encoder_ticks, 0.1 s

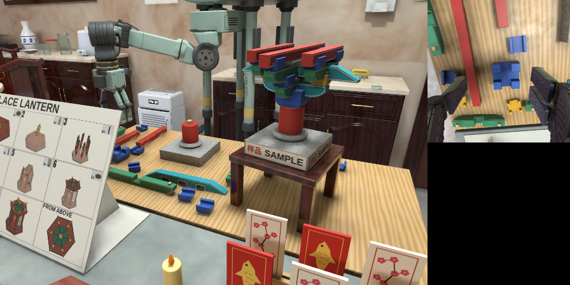R joints 43 105 -85 105 -74 92 -133, 697 91 139, -1 -1 -100, -27 96 0, 80. Torso joints 615. Base. Camera 1069 962 421, -62 -68 -39, -73 68 -2
2537,3237,1086,3242,1201,3093,538,80,615,0,0,2048

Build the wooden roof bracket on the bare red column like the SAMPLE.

2480,3205,1044,3195,1160,3066,505,80,615,0,0,2048
